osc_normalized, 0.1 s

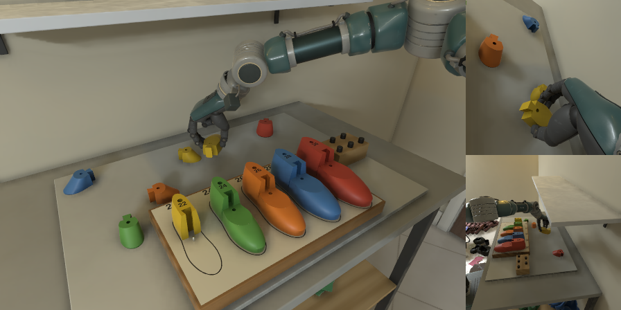R 657 -144 877, 7 -17 -98, 81 59 -5, 35, tips 15 21 124, 25 70 125, 7 71 125, -10 42 57, -22 41 51. Base. Camera 167 221 1226, 63 -56 -54, -67 -74 -1

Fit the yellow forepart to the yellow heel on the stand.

[-0.037, 0.035, 0.019, 0.002, 0.004, -0.121, 0.58, 0.000, 0.000, 0.000, 0.000, 0.000, 0.000, 0.000, 0.000, 0.000, 0.000, 0.000, 0.000, 0.000, 0.000, 0.000, 0.000, 0.000, 0.000]
